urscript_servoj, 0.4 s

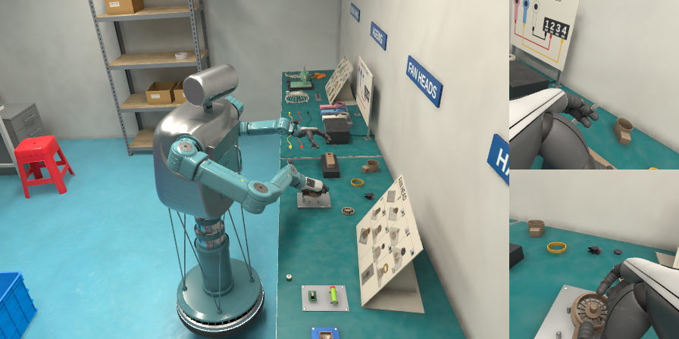R joints 74 7 -97 89 24 -52 110, 482 149 54, -6 53 -85, 100 10 -1, 28, tips 16 18 107, 17 77 108, 6 45 63. L joints -23 41 28 124 20 -39 101, 461 464 150, 78 -38 -50, -44 -90 0, 74, tips 15 -2 125, 24 -91 125, 6 -91 125. Torso joints 281. Base. Camera 759 -1321 1045, -31 81 -50, 95 32 -7
servoj([1.2923, 0.1154, -1.6975, 1.5595, 0.4178, -0.9028, 1.9172]) # right
rq_move(181) # right
set_thumb([0.016, 0.018, 0.107]) # right
set_index([0.017, 0.077, 0.108]) # right
set_middle([0.006, 0.045, 0.063]) # right
servoj([-0.4035, 0.7133, 0.4847, 2.1667, 0.3559, -0.6893, 1.7700]) # left
rq_move(57) # left
set_thumb([0.015, -0.002, 0.125]) # left
set_index([0.024, -0.091, 0.125]) # left
set_middle([0.006, -0.091, 0.125]) # left
set_torso([0.281])
set_base([0.000, 0.000, 0.0000])

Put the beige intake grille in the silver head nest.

servoj([1.2559, 0.0752, -1.7194, 1.5121, 0.3630, -0.8915, 1.9546]) # right
rq_move(221) # right
set_thumb([0.016, 0.025, 0.105]) # right
set_index([0.018, 0.069, 0.106]) # right
servoj([-0.4035, 0.7130, 0.4840, 2.1656, 0.3558, -0.6878, 1.7696]) # left
rq_move(56) # left
